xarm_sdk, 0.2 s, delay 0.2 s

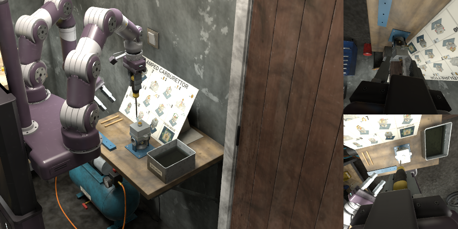R 422 17 319, 0 0 -100, -4 -100 0, 30. L 361 145 190, 34 -64 -69, 94 25 23, 50. Base. Camera -500 -1341 1255, 53 64 -55, 77 -63 0
right.set_servo_cartesian([422.3, 17.5, 319.1, -179.8, -0.1, -2.6])
right.set_gripper_position(275)
left.set_servo_cartesian([361.0, 145.1, 190.0, 161.8, 43.5, 92.3])
left.set_gripper_position(455)
base.move(0.0, 0.0, 0.0)

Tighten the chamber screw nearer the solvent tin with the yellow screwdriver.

right.set_servo_cartesian([423.0, -14.1, 319.4, -180.3, -0.4, 50.3])
right.set_gripper_position(4)
left.set_servo_cartesian([361.1, 145.1, 189.9, 161.8, 43.4, 92.3])
base.move(0.0, 0.1, 0.0)
